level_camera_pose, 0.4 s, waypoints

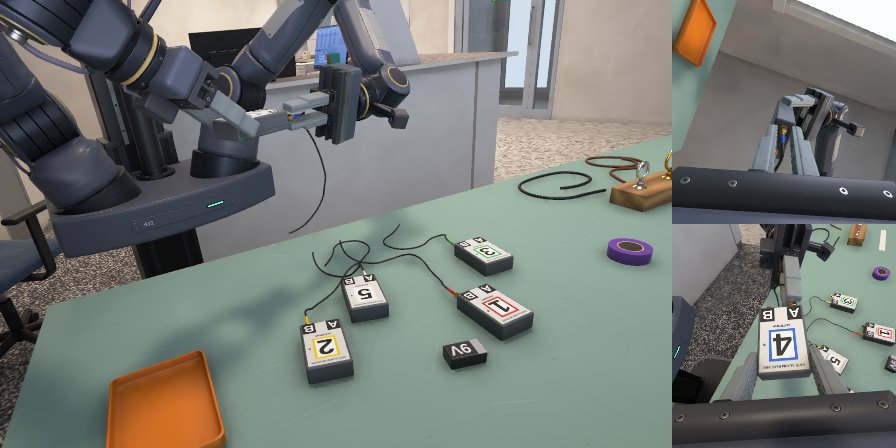R -141 85 539, 50 66 56, 75 0 -66, 54. L -69 89 598, -66 0 -75, 18 -97 -16, 14. Camera 362, -4 40 92, 100 9 0
R465521385550566556575500434054 L483522399434500425518403484014

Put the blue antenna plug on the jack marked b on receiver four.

R465521385549567556575500434044 L483522399434500425450426544014
